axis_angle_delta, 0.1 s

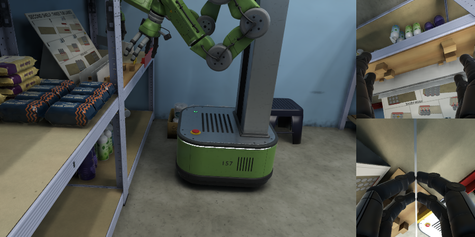R 575 -215 598, 2 1 -100, -72 -69 -2, 0, tips 19 -5 145, 18 7 145, -18 6 146, -18 -6 146. L 389 123 591, 41 -10 -91, 40 91 8, 126, tips 18 74 147, 18 -74 147, -18 -74 147, -18 74 147. Base. Camera 173 1316 817, 4 -92 -39, -100 -6 3

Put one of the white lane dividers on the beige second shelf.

right position: -0.2 -6.9 -0.1; rotation: -0.05 0.07 1.00 8.8; gripper: 0.0; thumb: 0.0 2.6 -1.7; index: 0.0 -3.6 -2.5; middle: 0.0 -3.7 -2.6; ring: 0.0 3.6 -2.6
left position: 0.0 0.0 0.0; rotation: -0.18 0.98 -0.03 0.1; index: 0.0 0.0 0.0; middle: 0.0 0.1 0.0; ring: 0.0 0.1 0.0
base: 0.0 0.0 0.0
